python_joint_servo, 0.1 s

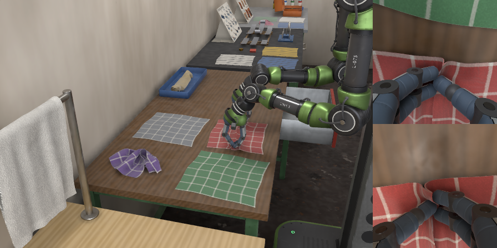R joints -18 -12 107 -14 -56 -158, 440 -131 858, 1 0 -100, -100 1 -1, 0, tips 0 -7 145, 12 6 147, -12 5 147. L joints -27 -10 105 -19 -59 -150, 436 77 857, 0 0 -100, 100 -1 0, 0, tips 0 7 145, 12 -4 146, -12 -4 146. Torso joints 724. Base. Camera 250 1348 1585, 26 -86 -45, -96 -28 -3
right.servo_j([-0.306, -0.216, 1.867, -0.247, -0.985, -2.755])
right.gripper.move(0.000)
right.move_thumb(0.000, -0.007, 0.145)
right.move_index(0.012, 0.006, 0.147)
right.move_middle(-0.012, 0.005, 0.147)
left.servo_j([-0.465, -0.172, 1.826, -0.334, -1.028, -2.610])
left.gripper.move(0.000)
left.move_thumb(0.000, 0.007, 0.145)
left.move_index(0.012, -0.004, 0.146)
left.move_middle(-0.012, -0.004, 0.146)
torso.move(0.724)
base.move(0.000, 0.000, 0.000)

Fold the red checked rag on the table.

right.servo_j([-0.305, -0.216, 1.864, -0.244, -0.988, -2.757])
right.move_thumb(0.000, 0.010, 0.137)
right.move_index(0.012, -0.006, 0.141)
right.move_middle(-0.012, -0.007, 0.141)
left.servo_j([-0.463, -0.171, 1.825, -0.331, -1.032, -2.613])
left.move_thumb(0.000, -0.008, 0.138)
left.move_index(0.012, 0.007, 0.141)
left.move_middle(-0.012, 0.007, 0.141)
